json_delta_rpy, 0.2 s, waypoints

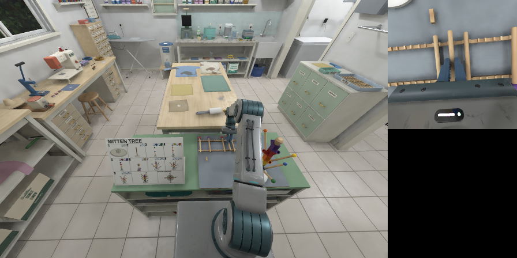R 591 -112 854, -42 -1 -91, -1 100 -1, 9. Base. Camera 4 149 1604, 69 -1 -72, -1 -100 0

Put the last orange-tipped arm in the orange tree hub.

{"arm": {"position": {"x": -12.8, "y": 5.3, "z": 35.8}, "rotation": {"roll": 1.0, "pitch": 0.6, "yaw": -7.0}, "grip": 0.00}}
